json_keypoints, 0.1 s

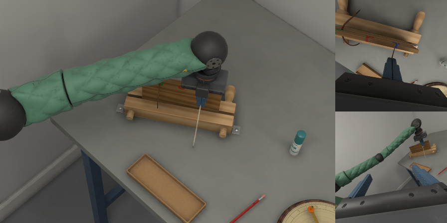R 613 -169 1210, 22 96 -17, 89 -27 -37, 110. L 1023 247 964, 0 0 -100, 63 -78 0, 0. Camera 386 -317 2165, 38 41 -83, 77 -64 3
{"right": {"points": [586.5, -283.8, 1230.4, 555.4, -151.0, 1233.7, 670.8, -186.4, 1185.4]}, "left": {"points": [1023.7, 246.6, 1083.5, 1029.8, 238.9, 963.5, 1017.1, 254.7, 963.6]}}

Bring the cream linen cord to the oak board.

{"right": {"points": [586.4, -284.0, 1230.5, 555.4, -151.1, 1233.6, 670.8, -186.6, 1185.4]}, "left": {"points": [1025.4, 248.2, 1083.0, 1031.7, 240.5, 963.0, 1018.8, 256.4, 963.0]}}
